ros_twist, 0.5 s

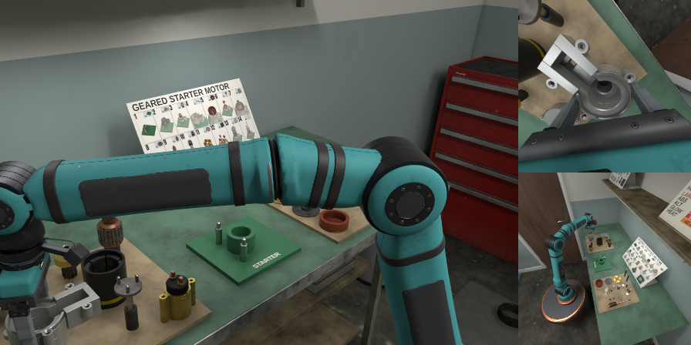R 615 482 103, -1 0 -100, -74 67 1, 86. Base. Camera 8 739 654, 52 -73 -44, -80 -59 4

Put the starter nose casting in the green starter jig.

twist: {linear: {x: 0.001, y: -0.008, z: 0.120}, angular: {x: 0.00, y: 0.00, z: 0.00}}
gripper: {position: 0.073}
cmd_vel: {linear: {x: 0.000, y: 0.000}, angular: {z: 0.000}}
